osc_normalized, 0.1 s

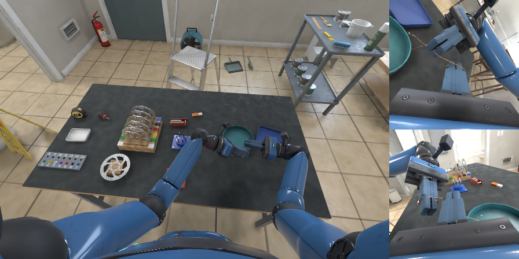R 525 -221 941, 23 97 -3, 97 -23 0, 2. L 476 -208 935, -8 -91 -40, -78 -20 59, 2. Base. Camera 104 2 1611, 59 2 -81, 4 -100 0

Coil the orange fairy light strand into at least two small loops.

[0.000, 0.000, 0.000, 0.000, 0.000, 0.000, 1.00, 0.000, 0.000, 0.000, 0.000, 0.000, 0.000, 1.00, 0.000, 0.000, 0.000]
